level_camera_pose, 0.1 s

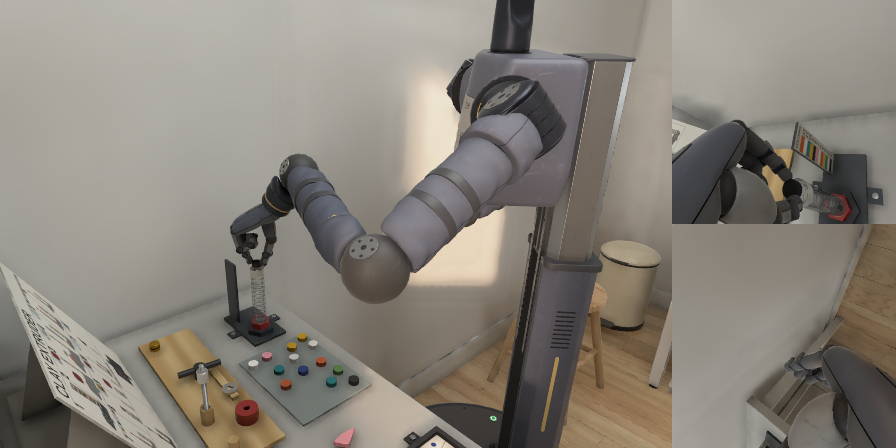R 125 543 1222, -97 -11 -22, -17 95 27, 96, tips 15 -12 123, 21 106 124, 4 106 125, -13 107 122, -28 104 102. L -164 460 932, 0 100 0, 97 0 -26, 7, tips 15 -30 124, 16 -61 125, 7 -45 65, -10 -42 57, -22 -42 52. Base. Camera 638, 0 38 93, 100 0 0
R531636556403489478483595527096t500500500i500500500m500500500r500500500l500500500 L459615483500600500597500474007t500500500i500500500m500500500r500500500l500500500 B500500500

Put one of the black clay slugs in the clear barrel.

L459616483500600500597500474000t500493498i501506498r500500501
